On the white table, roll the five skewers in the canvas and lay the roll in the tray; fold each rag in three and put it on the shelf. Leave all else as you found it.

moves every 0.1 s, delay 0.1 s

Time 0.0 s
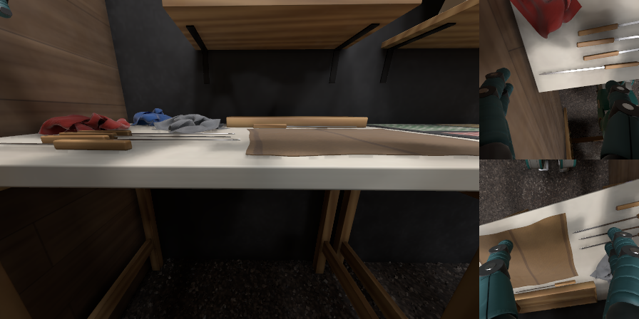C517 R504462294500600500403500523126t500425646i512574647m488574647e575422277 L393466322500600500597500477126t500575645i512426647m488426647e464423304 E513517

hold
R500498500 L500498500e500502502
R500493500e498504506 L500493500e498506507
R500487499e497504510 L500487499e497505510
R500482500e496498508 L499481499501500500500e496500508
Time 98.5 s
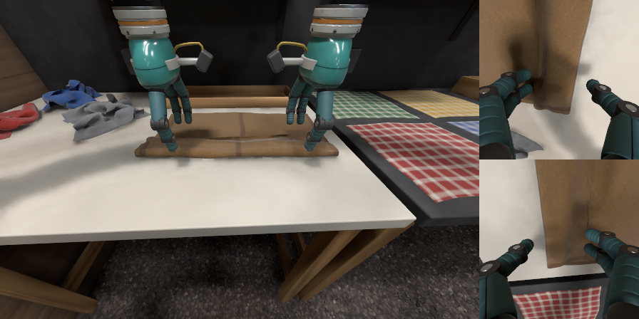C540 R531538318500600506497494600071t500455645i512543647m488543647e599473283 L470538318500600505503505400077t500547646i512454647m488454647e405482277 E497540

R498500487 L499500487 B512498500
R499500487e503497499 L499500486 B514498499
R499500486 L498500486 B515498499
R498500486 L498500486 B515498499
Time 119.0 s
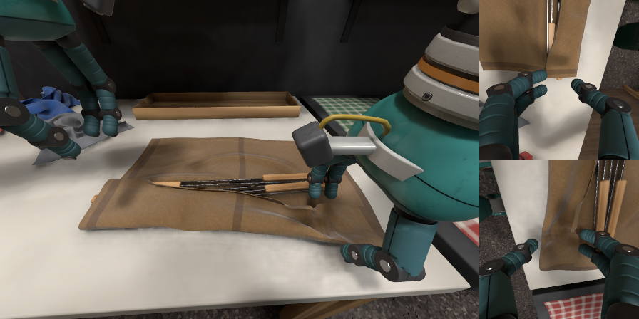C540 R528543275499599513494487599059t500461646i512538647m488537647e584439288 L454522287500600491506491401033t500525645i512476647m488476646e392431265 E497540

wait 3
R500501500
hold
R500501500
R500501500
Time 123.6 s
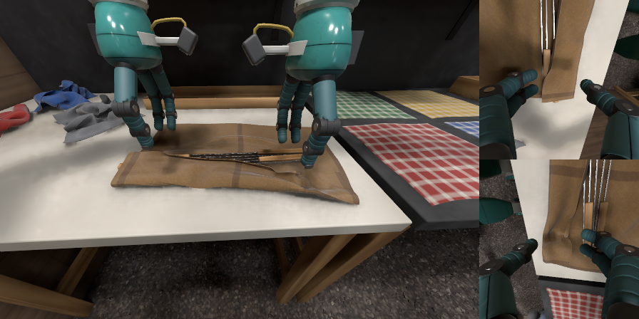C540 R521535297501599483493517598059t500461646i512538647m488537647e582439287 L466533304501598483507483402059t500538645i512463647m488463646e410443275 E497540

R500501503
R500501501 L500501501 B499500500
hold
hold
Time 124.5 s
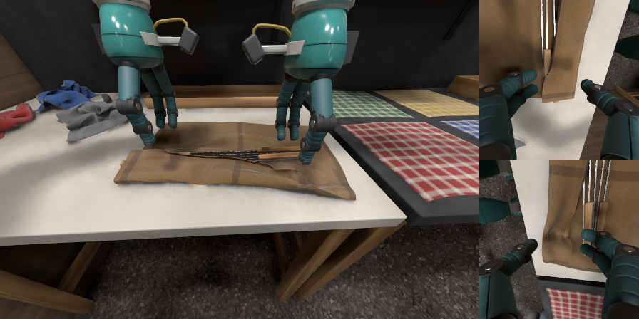C540 R522535301501599484495516599067t500457646i512541647m488542647e583439289 L467533309501599483504483401067t500543646i512459647m488459646e411443282 E497540

R497507490505500500500 L506507490505500500500
R497508489506500500500m500502500 L506509489505500500500
R498509490505501500500 L505509490505500500500
R499509493 L504507493504500500500
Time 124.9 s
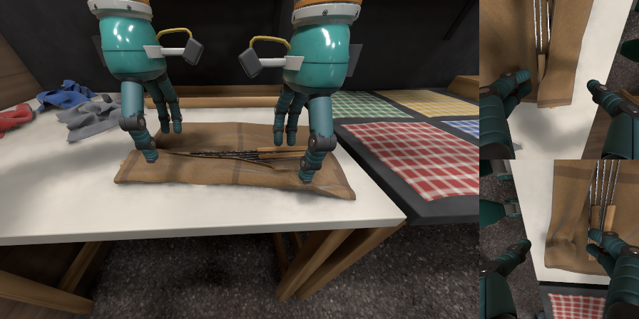C540 R521538297501600491495509600078t500452646i512547647m488547647e581438289 L469537306500600491504491401078t500548645i512453647m488453646e411442281 E497540

R499509496501500500500 L502507496
R500509498 L501507498
R500509499 L500507499
R500508500 L500506500
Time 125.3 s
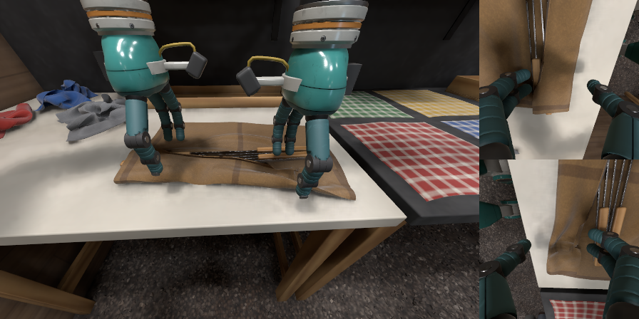C540 R521543296501600493496507600079t500452646i512547647m488547647e580440290 L470540304500600493504493400078t500548645i512453647m488453646e411443282 E497540

R500508501 L500507500
R500508500 L500507499
R500509499 L500506499
R500507500 L500504500
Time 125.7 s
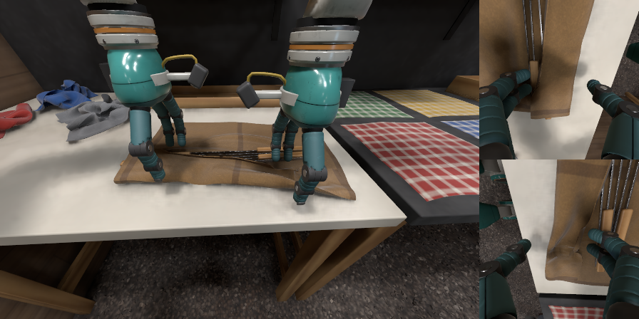C540 R521546296501600493496507600079t500452646i512547647m488547647e580443291 L470543304500600493504493400078t500548645i512453647m488453646e411445282 E497540

R500504500 L500503500
hold
hold
R500500500
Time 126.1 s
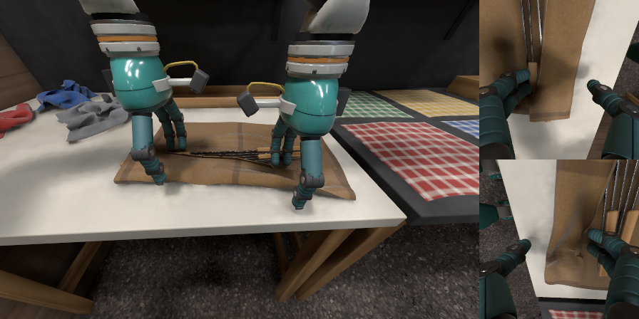C540 R521548296501600493496507600079t500452646i512547647m488547647e579443291 L470544304500600493504493400078t500548645i512453647m488453646e412445283 E497540

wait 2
R501500498e499496499 L500500497
R502500495 L499500493
R502500490 L498500489
R504501486 L498501485
R505500486 L498500483e498494498
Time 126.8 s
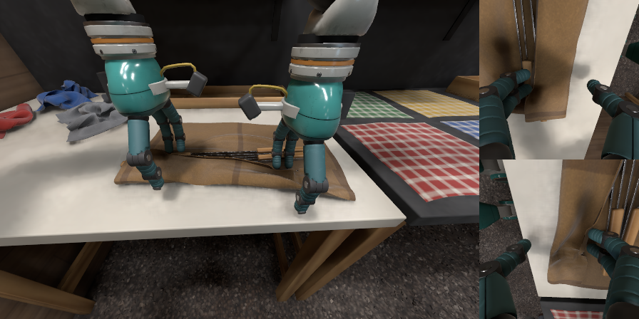C540 R522548292501600493496507600079t500452646i512547647m488547647e580442291 L470544299501600493504493400079t500548645i512453647m488453646e410445282 E497540

R505500485 L498500482
R505500485 L498501482
R505499485 L497501483
R506500485 L496502484
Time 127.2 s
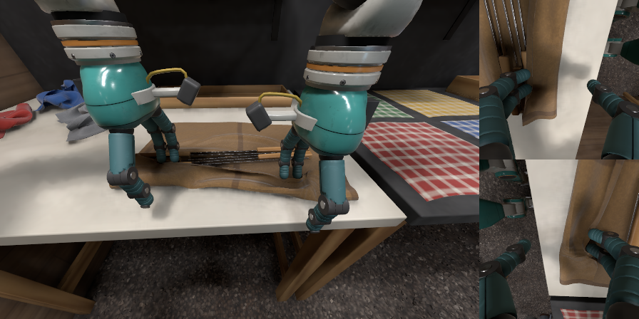C540 R524548286501600493496507600079t500452646i512547647m488547647e581441290 L469544292500600494504494400079t500548645i512453647m488453646e409442281 E497540

R507500485 L496503484
R508500484e504496498 L497504483
R508499484e504496498 L497504484
R507499485e504498498 L496503484
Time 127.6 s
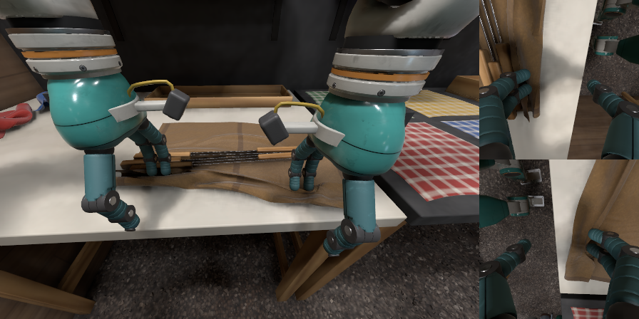C540 R527547279501600493496507600079t500452646i512547647m488548647e583440289 L467545285500600493504493400079t500548645i512453647m488453646e407443280 E497540

R507500484e504499498 L496502483
R507501484e504500499 L497502483
R506502484e503502500 L498502483
R506501484e503502500 L497502483
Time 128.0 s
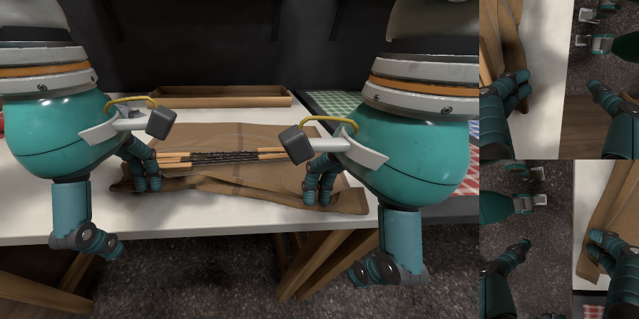C540 R530548272501600493496507600079t500452646i512547647m488548647e585440289 L465547278500600493505493400079t500548645i512453647m488453646e405443279 E497540

R507500484e504501499 L497501483
R507501484e504503499 L497502483
R506501484e503503500 L498501484
R504500488500500500500 L498501487
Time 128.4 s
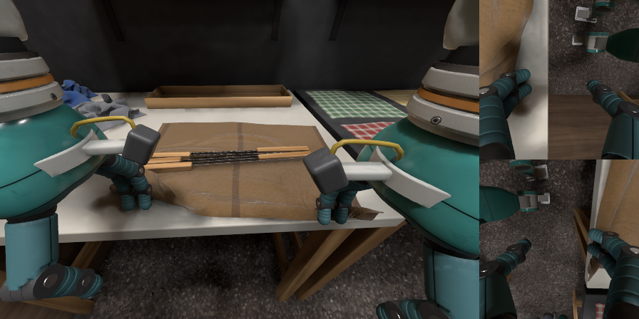C540 R533548264500600493496507600079t500452646i512547647m488548647e587441288 L464547270500600494504494400079t500548645i512453647m488453646e404443279 E497540

R503501492 L498501491499500500500
hold
R501500499 L500500499
hold
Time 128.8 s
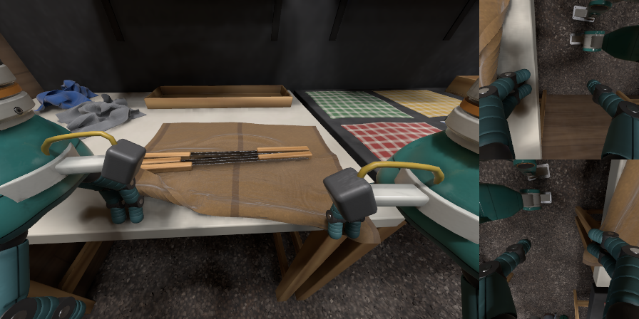C540 R534548262500600493496507600079t500452646i512547647m488548647e587442288 L463547267500600493504493400079t500548645i512453647m488453646e404444278 E497540

hold
hold
hold
hold
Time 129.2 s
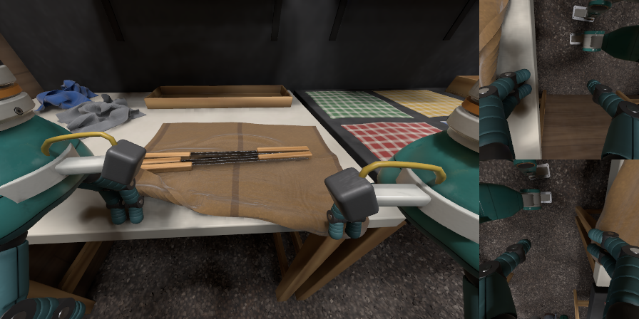C540 R534548262500600493496507600079t500452646i512547647m488548647e587441288 L463547267500600493504493400079t500548645i512453647m488453646e404444278 E497540

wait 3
R499497500t500505500i500495500m500496500 L500498501t500494500i500505500m500506500
R499493501t500512500i500488500m500489500 L501494501
R499488502i500488500m500489500 L501489502i500505500
R499484504t500504500i500495500m500490500 L501487504i500502500e500486496
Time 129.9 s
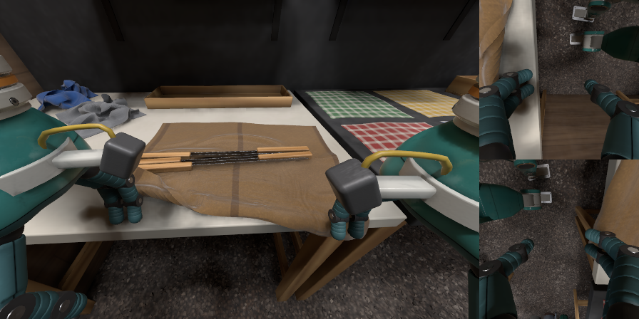C540 R533544263501600493496507600059t500462646i512537647m488539647e587439287 L464544268500600493504493400068t500543645i512458647m488458646e403442278 E497540

R498483507t500504500i500496500m500495500 L501486506t500494500i500505500m500505500
R497485511m500498500 L501487509t500498500i500502500m500502500
R495490519500500500500t500508499i500494499m500496499 L501491516501500500500t500501500i500501500m500500501
R494493529501500500500t500502500i500498500m500497500 L502494523i500499500m500498500
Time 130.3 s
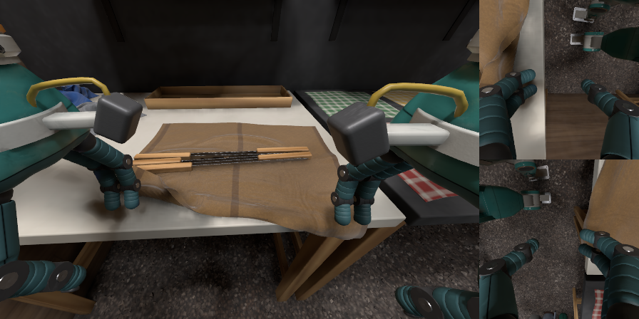C540 R532539270500600493496507600050t500466645i512533646m488534647e589433285 L464540273500600494504494400064t500541645i512460647m488460647e403437276 E497540

R493497536502499500500m500499500e498495500 L503497528501500500500t500502500
R493499539t500498500m500501500e496498502 L504498531502499500500
R492500541502500500500i500501500e496502503 L503499532
R492499541t500499500e495504503 L503498532502500500500
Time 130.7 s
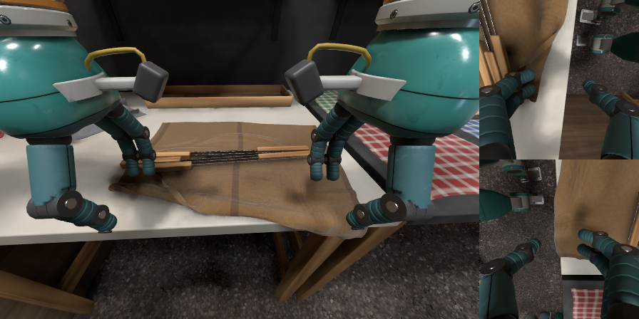C540 R528537287500600496495504600052t500465645i512534647m488534647e588432285 L466538287501600496505496400066t500542645i512459647m488459646e405437277 E497540

R492500541502500500500e494505504 L503499532502500500500
R493501541502499500500e493507505 L503500531502499501500
R492500541502499500500e492507506 L503500531
R493500540502500500500e491508506 L503500531502500500500
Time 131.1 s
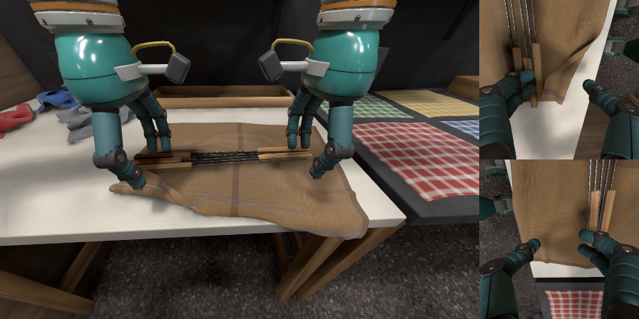C540 R525538305500600498494502600053t500465646i512534646m488534647e584435287 L468538301500600498506498400066t500542645i512459647m488459646e408439279 E497540

R494503533502500500500e491509506 L503502526502500500500
R494504527e492508505 L502503521
R497510516 L501509512501500500500
R499511508 L500511506
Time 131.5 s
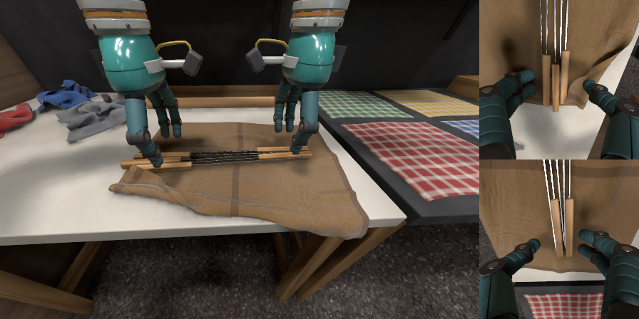C540 R523541315500600499494501600053t500465646i512534646m488534647e581440290 L468541309500600500506500400066t500542645i512459647m488459646e411442282 E497540

R500509503 L500509503
R500507501 L500507501
hold
hold
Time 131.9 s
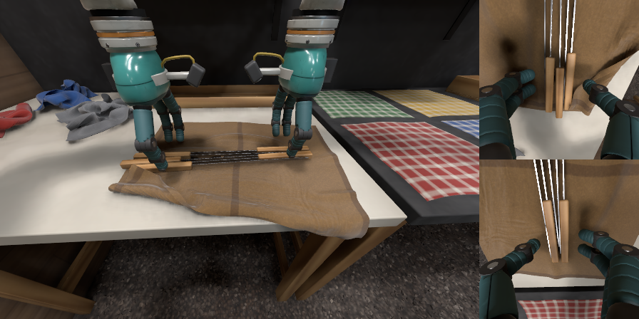C540 R523543316500600500494500600053t500465646i512534646m488534647e580442291 L468543309500600500506500400066t500542645i512459647m488459646e411444282 E497540

hold
R500502500t500502500i500499500m500499500 L500502500t500498500i500501500m500501500
R500504500t500506499i500496499m500495499 L499504500t500494500i500505500m500505500
R500507499t500502500i500498500m500498500 L498507500t500498500i500502500m500502500
R500509499t500507499i500494500m500495500 L498509500t500493499i500506499m500506499
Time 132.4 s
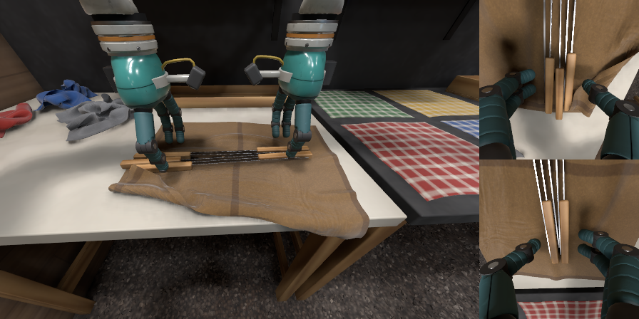C540 R523544316500600500494500600047t500468645i512533646m488532646e580443291 L468544309500600500506500400061t500539646i512461647m488461646e411445283 E497540

R500509500t500499501i500500501m500500501 L498508499t500501500i500501500m500501500
R500506500t500498500 L499506500t500501500
R500505500 L499505500i500498500
R500504500m500501500 L500505500i500499500
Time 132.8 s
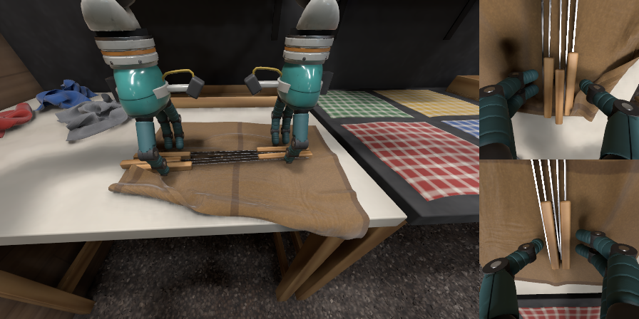C540 R523548315500600500494500600047t500468645i512532647m488531647e579445292 L467548309500600500506500400059t500538645i512463647m488463646e411447283 E497540

R500503500 L500503500
R500502500 L500502500
hold
hold
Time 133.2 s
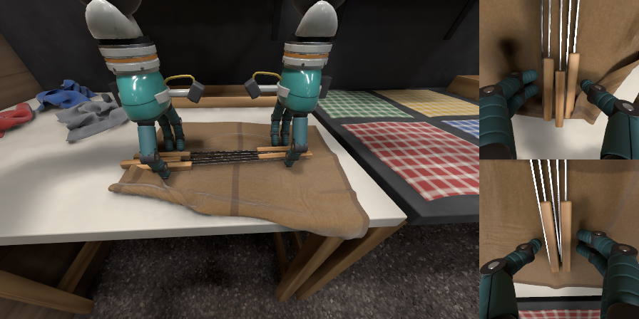C540 R523549315500600500494500600048t500467645i512532647m488532647e579445292 L467549309500600500506500400059t500539645i512463646m488463646e412447283 E497540

hold
Rt500505501i500494500m500494500 Lt500495500i500505500m500505500
hold
Rt500505500 Lt500495500i500505500m500505500
Rt500506500i500494500m500494500 Lt500495500i500505500m500505500
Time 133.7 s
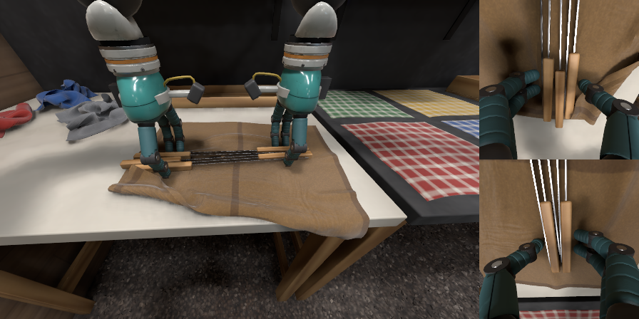C540 R523549315500600500494500600037t500472646i512526647m488526647e579445292 L467549309500600500506500400050t500534645i512467647m488467646e412447283 E497540

Rt500506500i500494500m500494500 Lt500495500i500505500m500505500
Rt500506500i500494500m500494500 Lt500495500i500505500m500505500
Rt500502499i500499499m500499499 Lt500499500i500505500m500500501
Rt500505498i500496499m500497499 Lt500497499i500502499m500502499
